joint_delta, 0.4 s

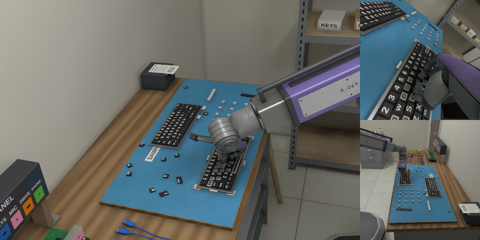R joints -8 70 54 -34 -88 130, 535 -42 26, 9 -4 -100, -39 -92 0, 0, tips 18 35 105, 20 59 105, 7 32 69, -8 29 64, -17 31 57. Torso joints 706. Base. Camera 597 1015 872, 5 -84 -54, -100 -1 -8

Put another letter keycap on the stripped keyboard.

R500498500501502500500t500505496i501494497m500500500r500500499l501500501
